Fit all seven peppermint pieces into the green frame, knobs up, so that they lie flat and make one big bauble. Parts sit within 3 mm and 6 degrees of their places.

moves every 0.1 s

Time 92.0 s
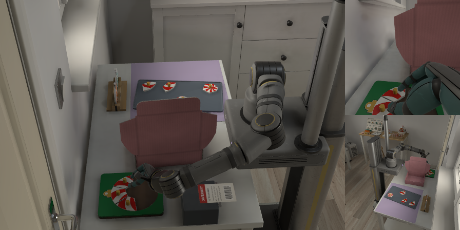C540 R468773503428568512517500599014t513521605i513558606m506537562e567724502

R518445524501520504500
R518445524502520504500
R518445524502521504500
R518445524502521504500
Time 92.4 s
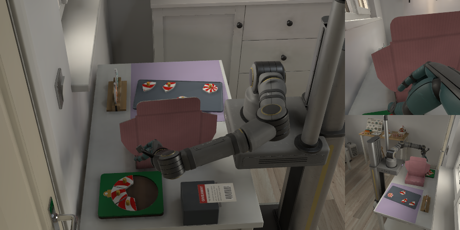C540 R474753512430565531540500591014t513521605i513558606m506537562e569715502

R519445525502521504500
R519446526503520503500
R520448528503520502500
R520450532502519501500
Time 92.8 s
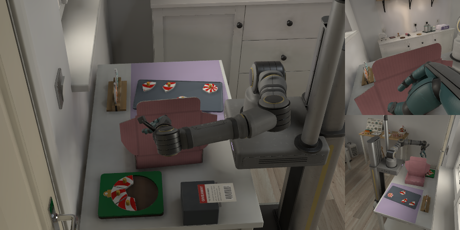C540 R482733521438561549562500579014t513521605i513558606m506537562e569708504

R521453535500519500500
R522457540499517499500
R524463544497516497500
R525471549495513495500e509479507
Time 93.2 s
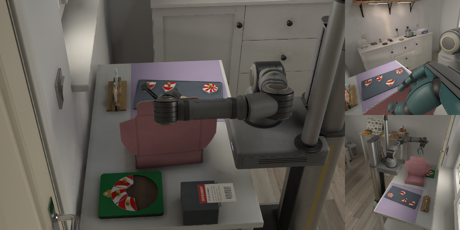C540 R490719536450564559576500564014t513521605i513558606m506537562e570700506

R526479553492510493500
R526489556489506491500
R525500558487503490500
R523510558485500489500
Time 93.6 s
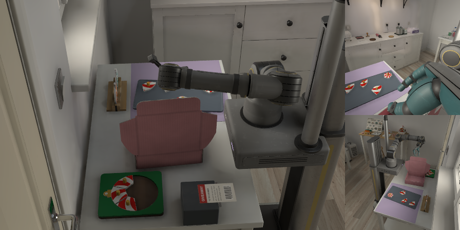C540 R500716556462576552581500559014t513521605i513558606m506537562e575691510

R521519558485498488500
R517525557485499489500
R513530556487501490500
R508533555489504492500
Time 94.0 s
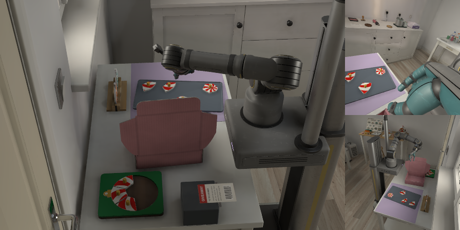C540 R506725575473589537581500559014t513521605i513558606m506537562e574682515

R504535553492506494500e467487515
R500537552494509496500
R497538551496511498500
R494539550497513499500
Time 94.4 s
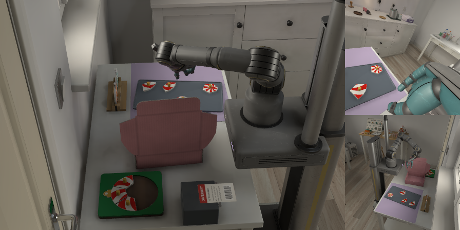C540 R507739594482593533587500549014t513521605i513558606m506537562e560679521

R491540549499515500500
R489541548500516500500
R488542547501517501500
R487542547502518501500
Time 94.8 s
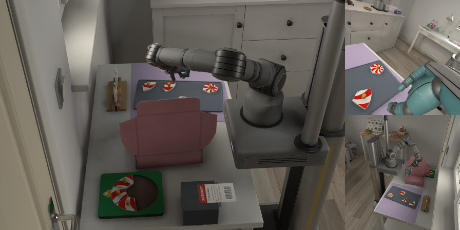C540 R503754611489593536595499530014t513521605i513558606m506537562e538685529

R485543546503519501500
R484543545504520501500
R483543544504520501500
R483543543505520501500
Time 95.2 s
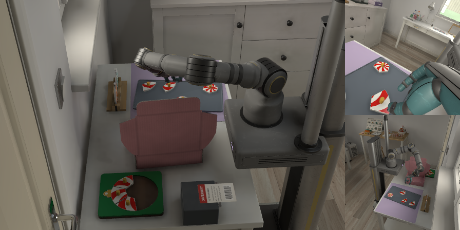C540 R498769627499591542600499506014t513521605i513558606m506537562e520699543

R482543542506520501500
R483540538506519501500
R485534532505517500500
R488526525504513500500
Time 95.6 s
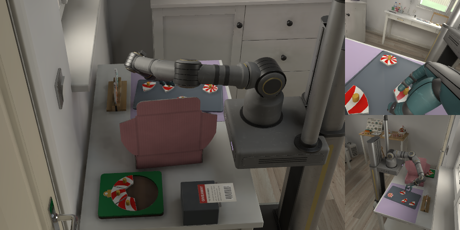C540 R493782640509588547598499483014t513521605i513558606m506537562e511715563

R491519518503510500500
R494512511502506501500
hold
hold
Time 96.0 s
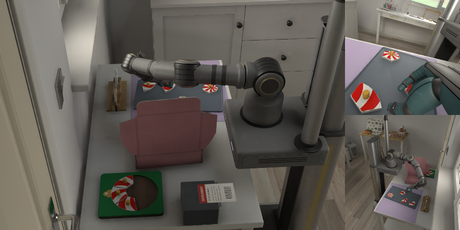C540 R491786644512587548597500475014t513521605i513558606m506537562e511722573

R499500500500500500500
hold
hold
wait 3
R500499499
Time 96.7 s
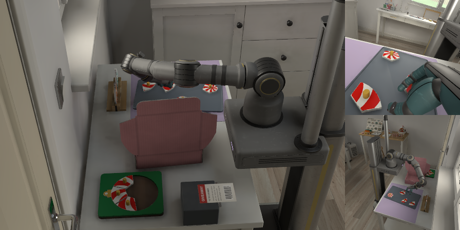C540 R491787644513587548597500475014t513521605i513558606m506537562e511722573

hold
hold
hold
R502502507
R504505514
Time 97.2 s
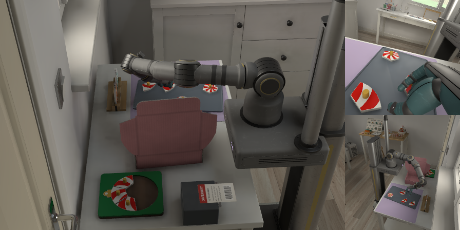C540 R491786644513587548597500475014t513521605i513558606m506537562e511722573

R507512525
R508516532
R507517530
R505515523
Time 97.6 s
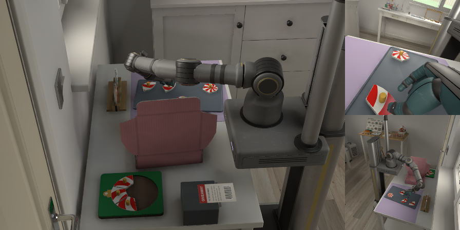C540 R493791654513587548597499475014t513521605i513558606m506537562e512727582

R503511514
R503508509
hold
hold
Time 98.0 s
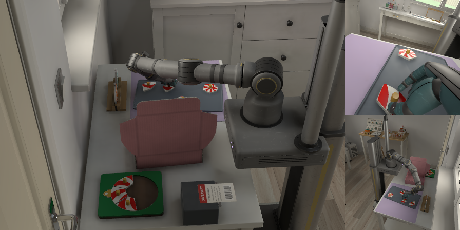C540 R494795658513587548597500475014t513521605i513558606m506537562e514730587

hold
Rt500504500i500495500
Rt500506500i500493500
Rt500506500i500492500
Rt500506500i501492500
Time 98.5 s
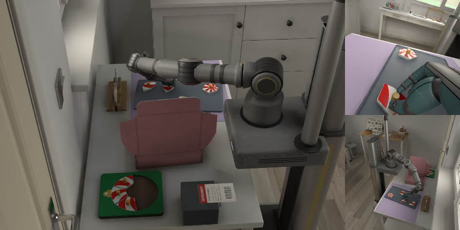C540 R494795658513587548597500475007t513525605i513552606m506537562e514730587

Rt500505500i501492500
Rt500502499
Rt500505498i501493497
Rt501510497i502489496m500500497
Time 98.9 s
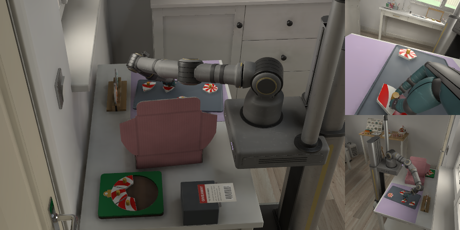C540 R494795658513587548597500475004t512526605i513548607m506537562e514730587

Rt501511497
Rt501512497
R500499500m500500497
R500493500t501510497
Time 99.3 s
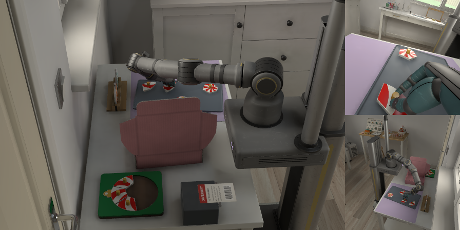C540 R494795658513587548597500475002t513528605i514548606m506537559e514730587

R500485498500499500500
R498474493500497500500i501489496m500500497
R497465487500495500500
R495456479499492500500
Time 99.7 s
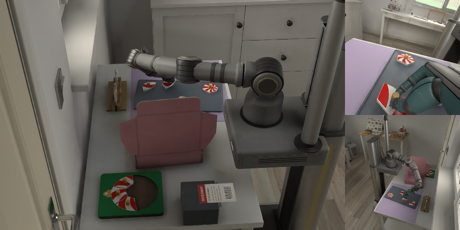C540 R494787656511587549598500478003t513527605i513548606m506537555e512724581

R493450472499489500500i502490496m500500498
R492448466498486500500
R491449462498484500500e506463447
R491451460498483500500
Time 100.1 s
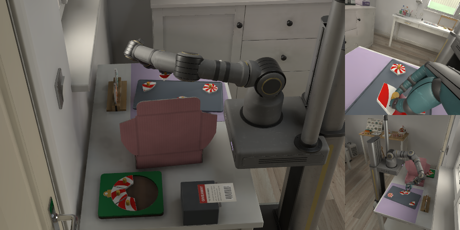C540 R491769645502588548600500494003t513527605i514548606m506537554e512710563

R490453459499483500500
R489455457498483499500
R489456457498482499500
R489456456498482499500
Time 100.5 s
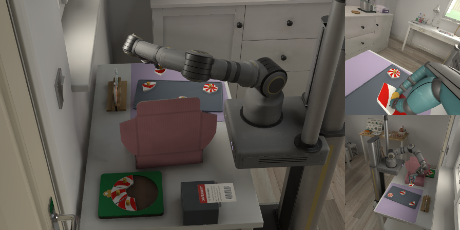C540 R487753629492589545599500517003t513527605i514548606m506537554e519698547

R489457455498482499500
R487458454498482499500
R486460454499481499500t502511497i501490497m500501499
R485462453499481499500
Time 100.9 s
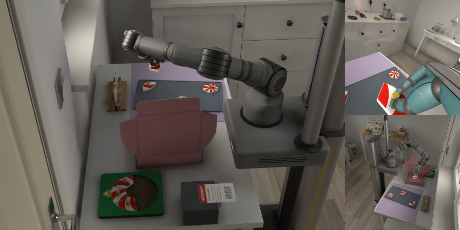C540 R482737613483590541592500539003t513527605i514548606m506537553e530688536

R485464452499481499500
R483467450499481500500
R482469449500481500500
R480472448500481500500
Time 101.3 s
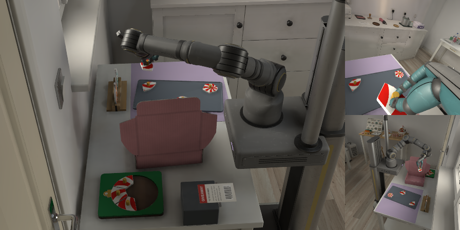C540 R476725594474590535580500560003t513528605i513548606m506538553e541682529

R479474447501481500500
R478478447501481501500
R477481446501482501500
R476485445501482501500
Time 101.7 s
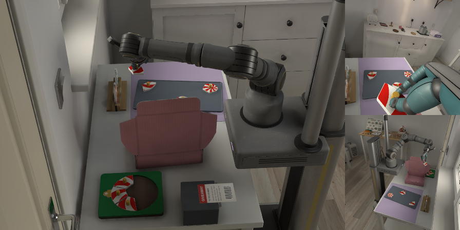C540 R468717575466589529564500577003t513528605i513548606m506538553e546681526

R474488445501482502500
R473492445501483502500
R472495445501483503500
R472499445501483503500
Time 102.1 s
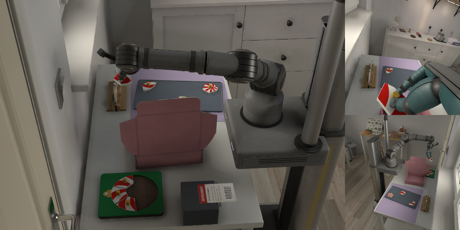C540 R459713554458588522546499589003t513528605i513548606m506538553e546684524

R473503445501483504500
R475509445501483504500
R479516446500483504500
R485526449500484503500
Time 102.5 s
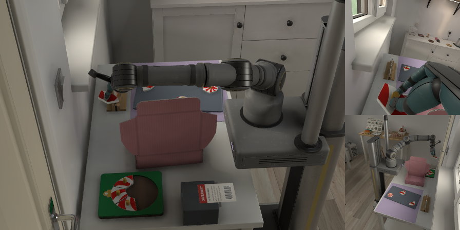C540 R449716533450586514526499596003t513528605i513548606m506538553e543689521

R492536455500485503500
R502546465500487502500
R511552476499489501500
R520555489499493500500e530508480
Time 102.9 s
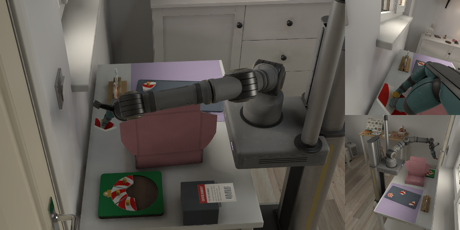C540 R449731519447584506510500599003t513528605i513548606m506538553e548694515

R525556498499496499500
R527556504500498498500
R528556507
R528556509500499498500
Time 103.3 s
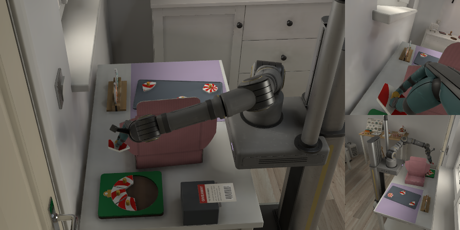C540 R458751519448585503506500600003t513528605i513548606m506538553e558697510

R528556509
R527556509500499498500
R526556508
R522552507500500498500
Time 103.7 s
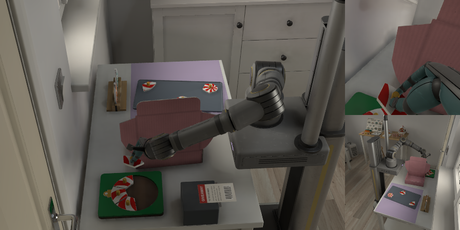C540 R468772522449586503504500600003t513528605i513548606m506538553e564702506

R517545506
R510535504
R506527502
R502515502
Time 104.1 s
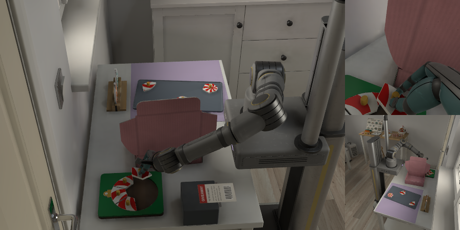C540 R473786523450586503505500600003t513528605i513548606m506538553e565708504

R501507501
hold
hold
hold
R502501498500501500500
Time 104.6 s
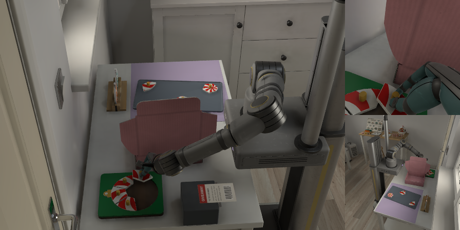C540 R473788523450587503505500600003t513528605i513548606m506538553e565709504

R503503495501502500500
R503506495
R502507498
R500508500t500510497
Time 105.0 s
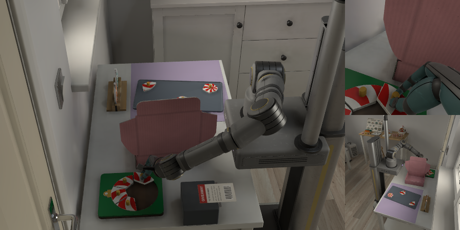C540 R474790522450586505507499600003t513528605i513548606m506538553e565711504

R500507501
R499507501
R500506501
R500505501
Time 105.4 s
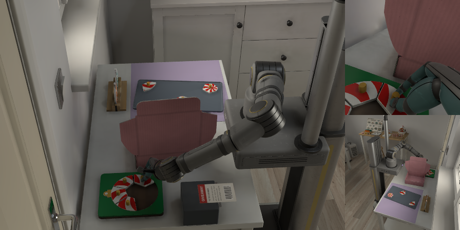C540 R474793521450586504507499600003t513528605i513548606m506538553e564713503

R499505501
R498504504500496500500
R497503507500493500500
R498501507500493500500
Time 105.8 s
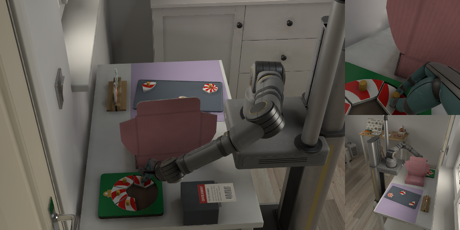C540 R474794522450586503503499600003t513528605i513548606m506538553e564713503

hold
R499500501
hold
hold
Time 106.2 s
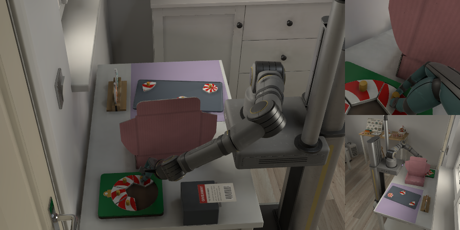C540 R473794523450586501499499600003t513528605i513548606m506538553e565713503

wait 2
Rt500507498i501492497
Rt500503499i500497499
Rt500499500i500501500
Rt500499500i500501500
Rt500498500i500502500
Rt500498500i500502500
Rt500495500i499507500m500500501
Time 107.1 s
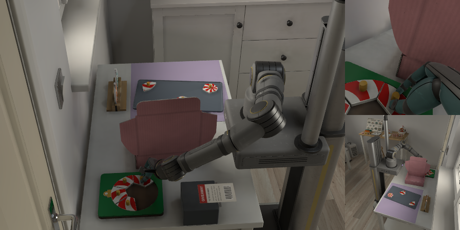C540 R473794523450586501500499600007t513525605i513551606m506538553e565713503

Rt500494500i499508499m500501503
Rt500496500m500499504
Rt500499500m500498507
Ri500501500m500499504
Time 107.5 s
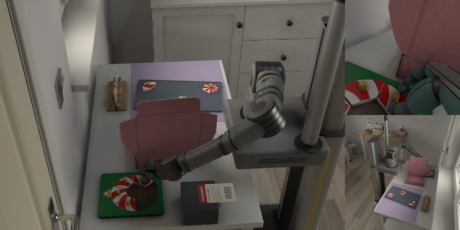C540 R473794523450586501500499600014t512520605i512558605m506537558e565713503

Rm499501503
R500499501m499500502
R500494501499500500500i500499500m500500502
R499488501
R499480501499500500500m500500502
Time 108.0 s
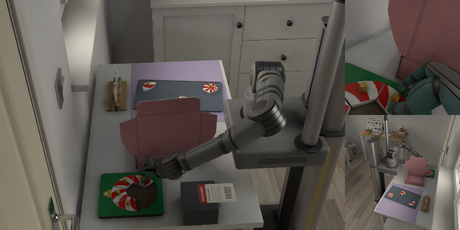C540 R473793523450586500499499600014t513521605i513558605m505537561e565712504

R498473501
R495464500499503500500
R491455500500505500500
R487447500500508501500
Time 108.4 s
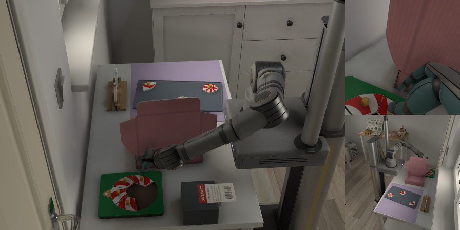C540 R472781523450586501502500600014t513521605i513558605m505537562e566705505

R484441500500509501500
R483439499500510501500
R482438499500510501500
R482438499500511501500
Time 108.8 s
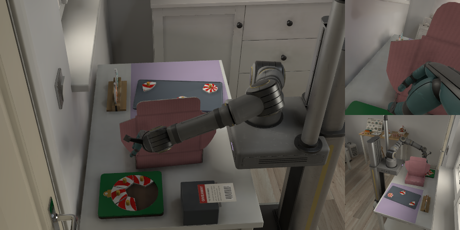C540 R466760522449586507514500599014t513521605i513558605m505537562e562698508

R481437499500511501500
R481438501500510501500
R480438503500509501500
R480440510500508500500
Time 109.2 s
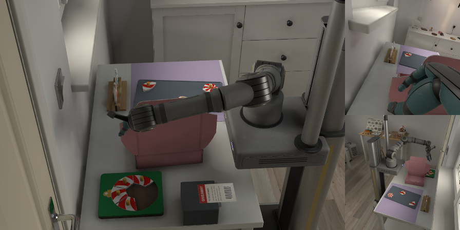C540 R460737522450585513526501596014t513521605i513558605m505537562e554694513

R480443518500507499500
R481455533500502498500
R483470546499496497500
R488491556499491497500
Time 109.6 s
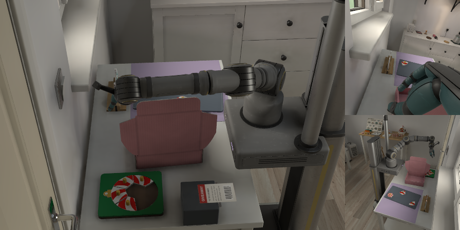C540 R453720532452586515530500595014t513521605i513558605m505537562e545690520

R494509560499487496500
R499524560499485496500e518480505
R503532558499484496500e516482506
R506536556500483497500e514482509
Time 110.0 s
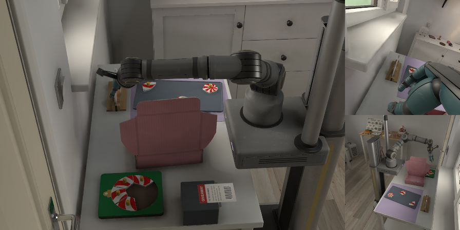C540 R451726553455589506514500599014t513521605i513558605m505537562e550682523

R510537554500482498500
R515536554500481498500
R519536554500480499500
R522534553500480500500
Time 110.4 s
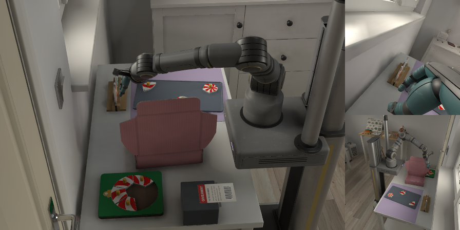C540 R456739572457590496491500600014t513521605i513558605m505537562e553674529

R524534552500480501500
R527533551500480501500
R528532550500480501500
R527528545499481502500
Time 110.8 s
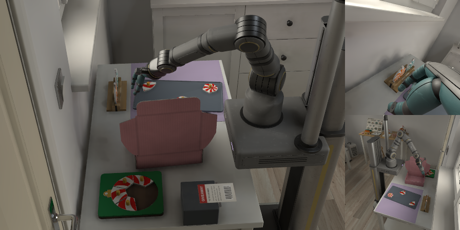C540 R465751590459590485466500594014t513521605i513558605m505537562e553666543

R524523539499483502500
R520518532499486502500
R518515529499488502500
R518514528499488502500
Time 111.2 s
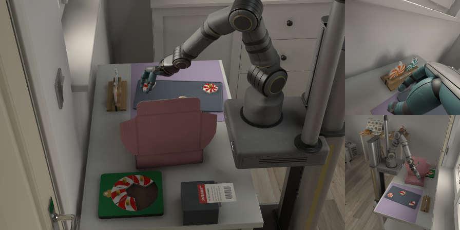C540 R473759602460589476449500586014t513521605i513558605m505537562e552662563

R520515530499487502500
R523519535498485502500e485507529
R528523539498483502500
R533527543497481502500
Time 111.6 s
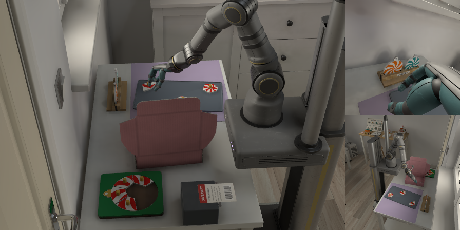C540 R481765614463587468434499575014t513521605i513558605m505537562e548664574

R536528545497479502500
R537528547496478502500
R538527547496478502500
R539527546496478502500
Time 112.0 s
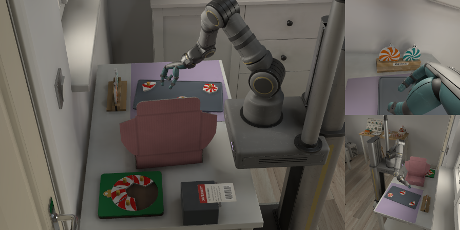C540 R494775630471585456417500555014t513521605i513558605m505537562e537675591

R538526544496479502500
R535523539496481502500
R530520534497483502500
R524516526497487501500
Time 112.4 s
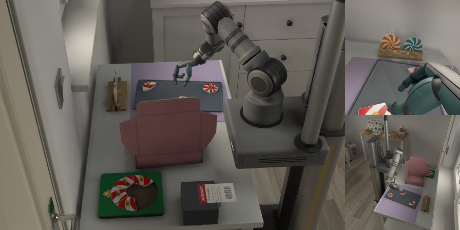C540 R507784644481582446406500533014t513521605i513558605m505537562e536691609

R517511519498491501500
R509506510499495500500
hold
hold
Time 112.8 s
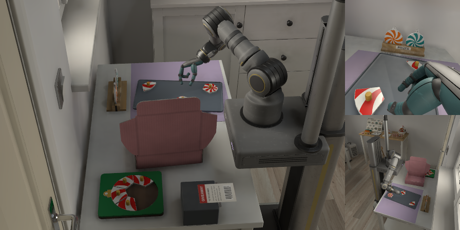C540 R512787649486581443403500525014t513521605i513558605m505537562e538698615

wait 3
R499500500
hold
hold
R497502494
R496505486
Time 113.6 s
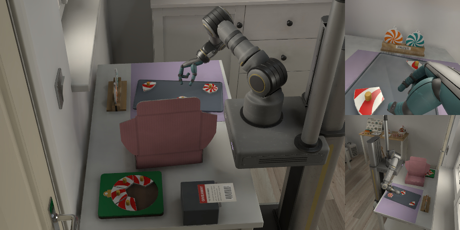C540 R512787649486581443403500525014t513521605i513558605m505537562e537698614

R493511475
R492515468
R492517471
R494514477
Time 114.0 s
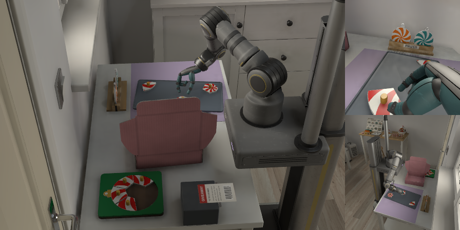C540 R509792639485581443403500525014t513521605i513558605m505537562e535697611

R496511486
R497508491
R498505495
hold
